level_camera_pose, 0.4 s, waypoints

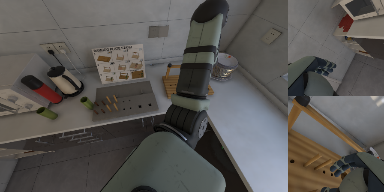R 343 531 498, 0 100 0, 40 0 92, 33, tips 12 17 104, 20 62 105, 5 62 105, -8 34 55. L -571 347 -170, -1 100 0, 99 1 -12, 81, tips 13 10 103, 18 -89 104, 3 -89 105, -11 -90 102. Base. Head -48 56. Camera 1502, 0 83 55, 100 0 0
R586633375500600500540500592033t500500500i500500500m500500500r500500500 L357587208499600500599501488081t500500500i500500500m500500500r500500500 B500500500 E500500

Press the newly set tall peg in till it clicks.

R586638374500600500540500592033r500500499 E501500
